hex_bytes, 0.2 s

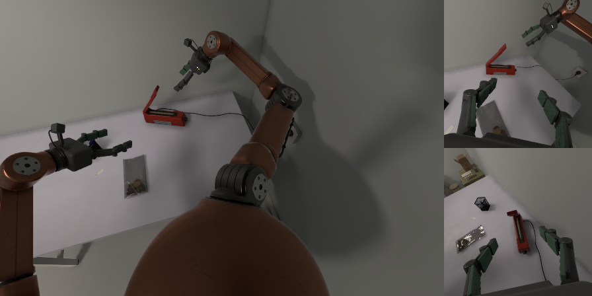R -200 622 763, -69 72 8, 12 0 99, 105. L -382 578 393, 37 57 74, 90 -1 -44, 105. Camera 932, 0 85 52, 100 0 0

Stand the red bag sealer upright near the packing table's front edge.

7FD80380D8037E38013D38057FB81B8037EF80D3D3
